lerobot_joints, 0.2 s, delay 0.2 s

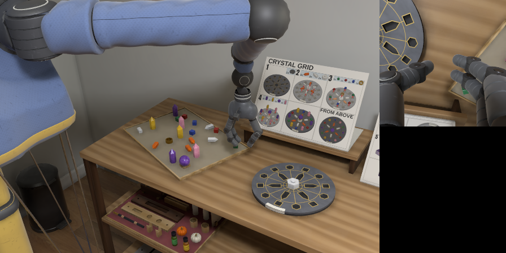R joints 94 53 -122 103 -61 -4 33, 695 -413 141, -1 -1 -100, -26 97 -1, 31, tips 0 -27 176, 15 26 178, -15 26 178. Torso joints 906. Base. Camera -411 -1238 981, 62 62 -48, 68 -73 -7
{"j1.pos": 93.6, "j2.pos": 53.5, "j3.pos": -122.3, "j4.pos": 102.6, "j5.pos": -61.4, "j6.pos": -4.5, "j7.pos": 32.7, "grip.pos": 20, "thumb_x.pos": 0.0, "thumb_y.pos": -27.5, "thumb_z.pos": 176.4, "index_x.pos": 15.2, "index_y.pos": 26.4, "index_z.pos": 178.2, "middle_x.pos": -15.2, "middle_y.pos": 25.7, "middle_z.pos": 178.4, "t1.pos": 905.6, "forward.pos": 0.0, "left.pos": 0.0, "turn_left.pos": 0.0}

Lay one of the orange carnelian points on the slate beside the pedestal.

{"j1.pos": 94.2, "j2.pos": 47.9, "j3.pos": -123.3, "j4.pos": 106.1, "j5.pos": -60.8, "j6.pos": -5.8, "j7.pos": 23.8, "grip.pos": 20, "thumb_x.pos": 0.0, "thumb_y.pos": -27.4, "thumb_z.pos": 176.4, "index_x.pos": 15.2, "index_y.pos": 26.8, "index_z.pos": 178.5, "middle_x.pos": -15.2, "middle_y.pos": 25.4, "middle_z.pos": 178.3, "t1.pos": 902.4, "forward.pos": 0.0, "left.pos": 0.0, "turn_left.pos": 0.0}
